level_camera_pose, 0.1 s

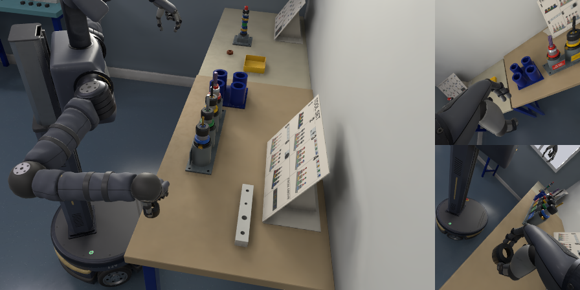R -152 838 691, 0 100 0, -2 0 100, 42, tips 15 18 124, 24 74 126, 6 75 125, -10 41 57, -22 41 52. L -185 634 1550, 0 100 0, -100 0 -5, 46, tips 15 -16 124, 24 -77 125, 6 -78 125, -10 -40 66, -21 -39 59. Base. Camera 937, 4 65 76, 100 -6 0
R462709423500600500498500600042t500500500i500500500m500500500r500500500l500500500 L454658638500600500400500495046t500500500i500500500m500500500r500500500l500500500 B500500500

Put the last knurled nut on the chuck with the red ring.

R463705435500600500491500600028t502523495i498488498m500488497r500501499 L454658638500600500400500495047l501500500
